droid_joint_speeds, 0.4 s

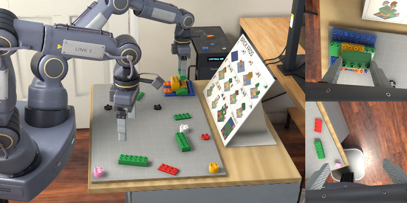R joints -21 15 -3 96 -19 76 24, 422 -160 288, 0 0 -100, 0 -100 0, 110. L joints 36 44 -5 55 -12 69 -20, 487 587 110, 0 -1 -100, 29 -96 1, 56. Torso joints 467. Base. Camera 689 -1326 1031, -15 86 -49, 99 17 1

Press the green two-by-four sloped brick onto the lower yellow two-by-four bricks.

[0.00, 0.00, 0.00, 0.00, 0.00, 0.00, 0.00, 0.00, 0.04, 0.08, 0.02, -0.09, -0.01, 0.00, -0.15, 0.58, 0.000, 0.000, 0.000, 0.000]
